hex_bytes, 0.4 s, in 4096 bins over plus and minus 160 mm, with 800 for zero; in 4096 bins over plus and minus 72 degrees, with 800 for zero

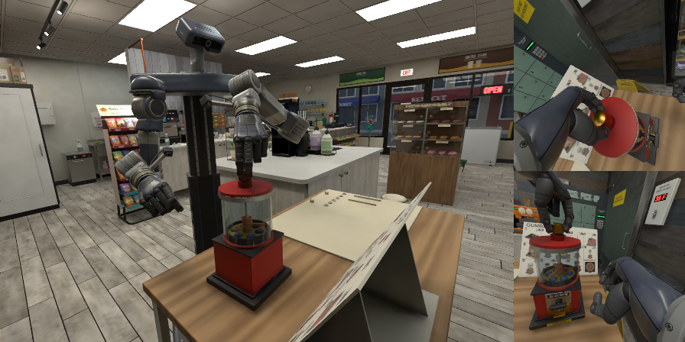R -197 228 560, 64 76 -12, 28 -38 -88, 8, tips 17 31 106, 18 64 108, 7 43 74, -10 40 66, -21 39 59. L -34 124 542, -1 100 0, -9 0 100, 30, tips 15 -24 125, 24 -69 126, 6 -69 125, -10 -42 60, -22 -40 54. Base. Camera 1314, -1 22 98, 100 4 0

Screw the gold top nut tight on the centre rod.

7F98017FE800800800EAB8008008008008008008008008008008008008008008007F27EF7FB8037FF323B0580080080080080080080080080080180181D80A816824800800800
